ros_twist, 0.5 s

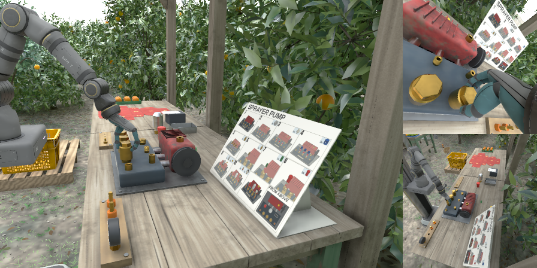R 474 -178 115, -9 5 -99, 87 -49 -10, 36, tips 6 15 104, 22 62 105, 6 64 105. Base. Camera 397 -1092 412, 35 90 -27, 93 -36 3

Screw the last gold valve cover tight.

twist: {linear: {x: 0.000, y: 0.000, z: 0.004}, angular: {x: 0.00, y: -0.01, z: 0.03}}
gripper: {position: 0.043}
thumb: {thumb_x: -0.018, thumb_y: -0.036, thumb_z: 0.002}
index: {index_x: 0.005, index_y: 0.021, index_z: 0.002}
middle: {middle_x: 0.003, middle_y: 0.025, middle_z: 0.003}
cmd_vel: {linear: {x: 0.000, y: 0.000}, angular: {z: 0.000}}
